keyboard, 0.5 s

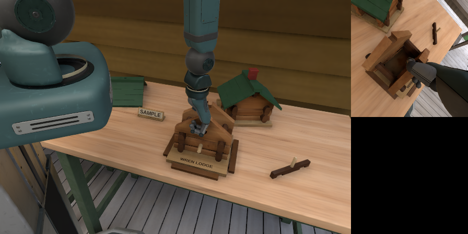R 38 429 561, -58 80 17, 77 60 -22, 0, tips 57 90 71, 22 57 85, 5 58 90. Base. Camera 1375, 1 57 82, 100 -2 0

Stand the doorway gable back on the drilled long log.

> a4 f4 s5 e1 thumb 3 -6 4
